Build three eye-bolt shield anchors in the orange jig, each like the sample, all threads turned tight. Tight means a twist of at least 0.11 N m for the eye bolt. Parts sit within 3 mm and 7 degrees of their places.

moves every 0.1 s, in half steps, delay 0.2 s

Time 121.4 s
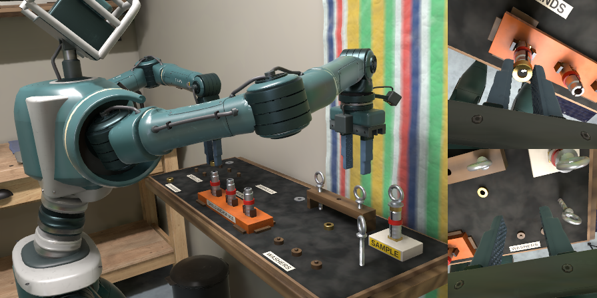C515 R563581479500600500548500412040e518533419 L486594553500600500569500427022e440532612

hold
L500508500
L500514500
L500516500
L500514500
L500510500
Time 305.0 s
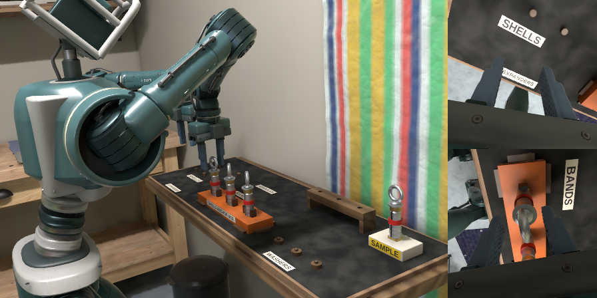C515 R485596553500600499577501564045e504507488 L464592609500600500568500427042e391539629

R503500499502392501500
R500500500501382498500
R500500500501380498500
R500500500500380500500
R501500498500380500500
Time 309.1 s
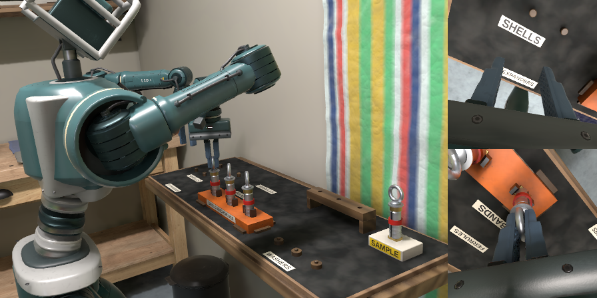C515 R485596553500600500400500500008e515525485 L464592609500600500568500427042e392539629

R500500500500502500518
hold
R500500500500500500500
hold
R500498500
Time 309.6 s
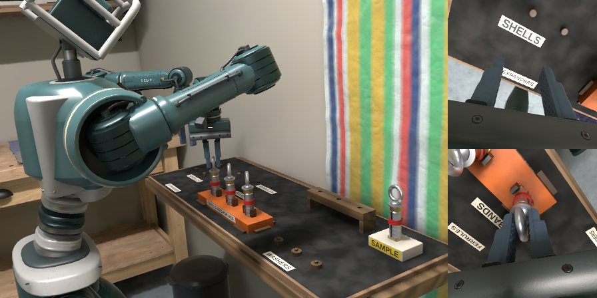C515 R485596553500600500400500499025e515525485 L464592609500600500568500427042e391539629

R500486500
R501470498
R504448491500498500500
R512434479500496500500
R531446450500492500500
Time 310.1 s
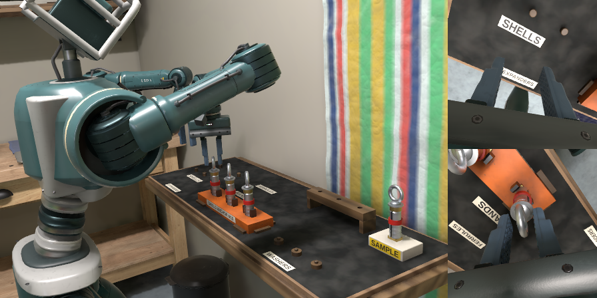C515 R485592552500600500400500499026e515522483 L464592609500600500568500427042e391539629

R547466425500488500500e524482414
R556484412500486500500
R558492408500486500500
R559498406497486501500
R560502409497486501500
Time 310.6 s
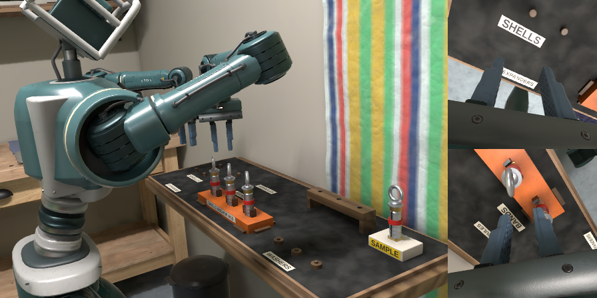C515 R496581535500600501401500489026e520519461 L464592609500600499568500427042e391539629

R558506408498486499500
R558506408500486500500e494516397
R558508408500486500500
R558508408498486499500
R558512408498486499500
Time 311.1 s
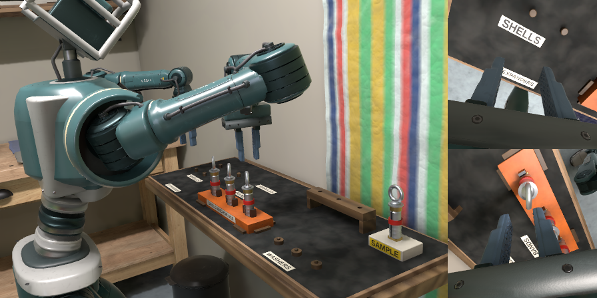C515 R512582511499600501403499476026e521524432 L464592609500600499568500427042e391539629

R558512408498486499500
R555514409498486499500
R557516410497486501500
R557518410499486502500e464528436
R555520414500486500500e462520441
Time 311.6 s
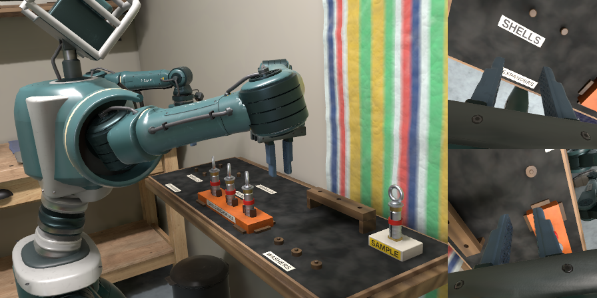C515 R527585486500600500407500463026e513534410 L464592609500600499568500427042e391539629

R547522425498488499500e470520457
R539522439498490499500
R526520459498492499500
R514518476
R505510489500498500500
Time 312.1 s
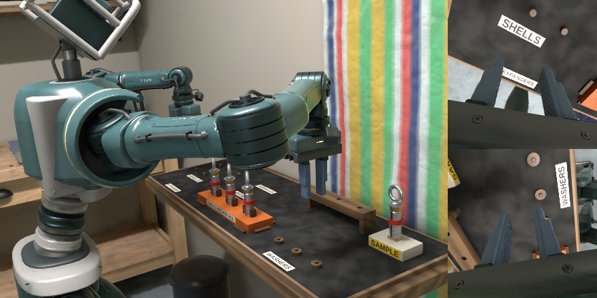C515 R540591466499600500412499453026e506539399 L464592609500600499568500427042e391539629

hold
R502500501
hold
hold
hold
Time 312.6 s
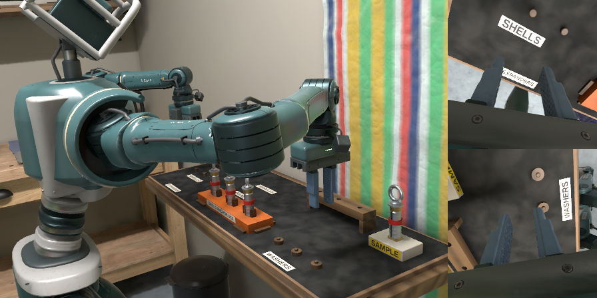C515 R542592464499600500412499452026e505540398 L464592609500600500568500427042e391539629

hold
hold
hold
hold
hold
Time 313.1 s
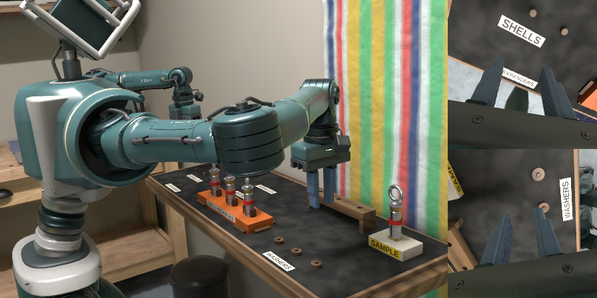C515 R542592464499600500412499452026e505540398 L464592609500600500568500427042e392539629

done
